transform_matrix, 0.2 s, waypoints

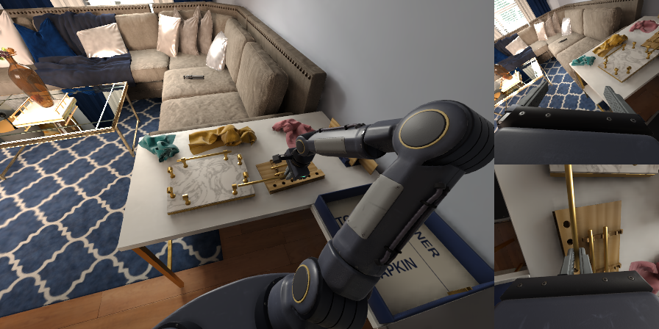R 458 -344 66, 26 4 -96, 96 -8 26, 9. L 377 442 370, 81 -40 -42, -56 -73 -38, 110. Base. Head -19 47. Camera 47 -26 669, 64 -22 -74, -33 -94 0
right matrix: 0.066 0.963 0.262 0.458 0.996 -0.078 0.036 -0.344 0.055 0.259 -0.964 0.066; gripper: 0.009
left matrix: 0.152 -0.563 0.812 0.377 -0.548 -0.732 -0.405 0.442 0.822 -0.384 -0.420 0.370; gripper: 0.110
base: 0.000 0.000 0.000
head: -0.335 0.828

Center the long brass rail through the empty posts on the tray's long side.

right matrix: 0.065 0.962 0.264 0.459 0.996 -0.078 0.039 -0.339 0.058 0.260 -0.964 0.067; gripper: 0.000
left matrix: 0.151 -0.563 0.813 0.377 -0.548 -0.732 -0.405 0.442 0.823 -0.384 -0.419 0.370
